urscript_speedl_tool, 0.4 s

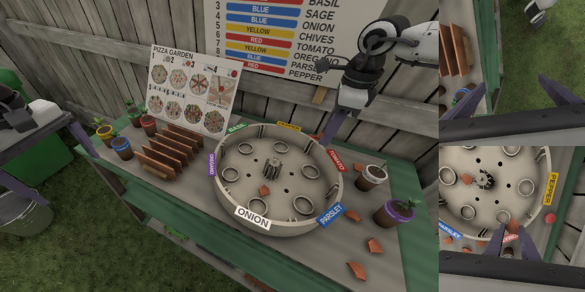R 309 357 382, 1 100 0, 47 0 88, 32. L -357 354 247, 0 100 0, -36 0 -93, 128. Base. Head -5 46. Camera 524, 0 72 69, 100 0 0

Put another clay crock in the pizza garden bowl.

speedl(in_tool([0.137, -0.059, 0.026, 0.01, 0.00, 0.71]), a=5) # right
rq_move(212) # right
speedl(in_tool([0.000, 0.000, 0.000, 0.00, 0.00, 0.00]), a=5) # left
rq_move(0) # left
set_base([0.000, 0.000, 0.000])
set_head([0.00, 0.00])
